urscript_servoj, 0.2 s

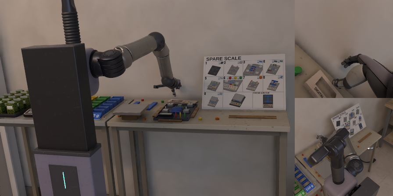R joints 110 27 9 79 -16 33 -8, 673 -280 63, 49 -2 -87, 87 -8 49, 47, tips 13 12 105, 19 72 106, 5 72 105, -8 34 54. Torso joints 766. Base. Camera -1246 -754 550, 92 31 -25, 30 -95 -8
servoj([1.9177, 0.4672, 0.1569, 1.3767, -0.2873, 0.5837, -0.1447])
rq_move(105)
set_thumb([0.013, 0.012, 0.105])
set_index([0.019, 0.072, 0.106])
set_middle([0.005, 0.072, 0.105])
set_ring([-0.008, 0.034, 0.054])
set_torso([0.766])
set_base([0.000, 0.000, 0.0000])

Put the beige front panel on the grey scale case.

servoj([1.9792, 0.4408, 0.0850, 1.3263, -0.1954, 0.2915, -0.1395])
rq_move(52)
set_thumb([0.013, 0.001, 0.105])
set_index([0.019, 0.078, 0.105])
set_middle([0.005, 0.078, 0.106])
set_ring([-0.008, 0.034, 0.055])
set_base([0.000, 0.000, -0.0001])
